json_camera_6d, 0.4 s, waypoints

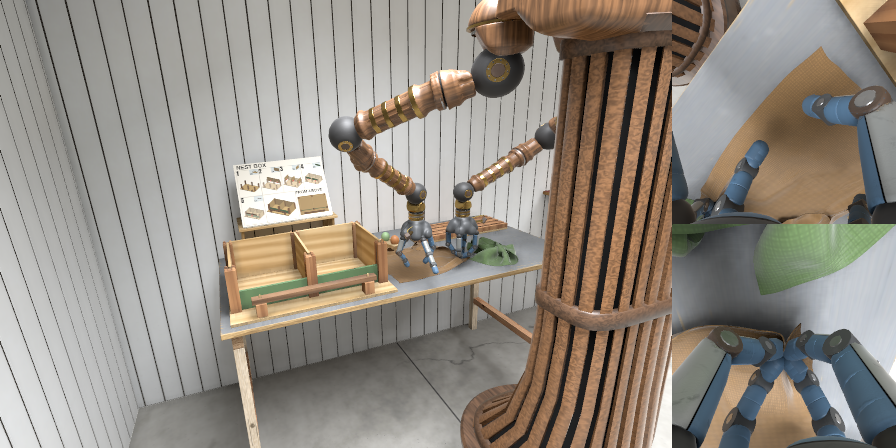R 545 136 1619, 7 95 30, -47 29 -83, 2, tips 0 -12 173, 11 0 172, 1 9 172, -9 -2 171. L 327 151 1510, 7 95 29, -95 15 -26, 60, tips 0 40 179, 146 0 158, 0 -39 179, -144 0 160. Base. Camera 683, -7 -95 -30
{"right": {"position": [0.545, 0.136, 1.619], "rotation": [0.879, 0.084, -0.469, -0.471, 0.292, -0.832], "gripper": 0.002, "thumb": [0.000, -0.012, 0.173], "index": [0.011, 0.000, 0.172], "middle": [0.001, 0.009, 0.172], "ring": [-0.009, -0.002, 0.171]}, "left": {"position": [0.327, 0.151, 1.510], "rotation": [0.291, 0.263, -0.920, -0.954, 0.151, -0.258], "gripper": 0.060, "thumb": [0.000, 0.040, 0.179], "index": [0.146, 0.000, 0.158], "middle": [0.000, -0.039, 0.179], "ring": [-0.144, 0.000, 0.160]}, "base": [0.000, 0.000, 0.000]}

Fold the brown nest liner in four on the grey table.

{"right": {"position": [0.545, 0.136, 1.619], "rotation": [0.879, 0.084, -0.469, -0.472, 0.292, -0.832], "gripper": 0.000, "thumb": [0.000, 0.006, 0.160], "index": [-0.017, 0.000, 0.151], "middle": [0.000, -0.018, 0.150], "ring": [0.017, 0.000, 0.151]}, "left": {"position": [0.323, 0.155, 1.508], "rotation": [0.290, 0.263, -0.920, -0.954, 0.151, -0.258], "gripper": 0.060, "thumb": [0.000, 0.040, 0.179], "index": [0.146, 0.000, 0.158], "middle": [0.000, -0.040, 0.179], "ring": [-0.147, 0.000, 0.156]}, "base": [0.000, 0.000, 0.000]}
